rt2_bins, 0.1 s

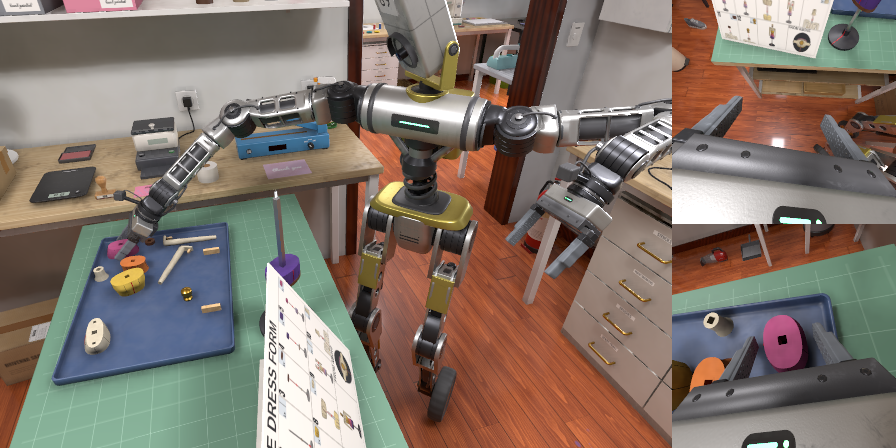R 505 -692 24, 53 -47 -71, -66 -75 0, 77. L 369 322 284, 50 -42 -76, -77 -62 -16, 110. Base. Camera 1057 302 751, -73 -40 -56, -48 88 0

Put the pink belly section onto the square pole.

0 128 128 128 128 128 128 138 128 128 128 128 128 128 0 128 128 128
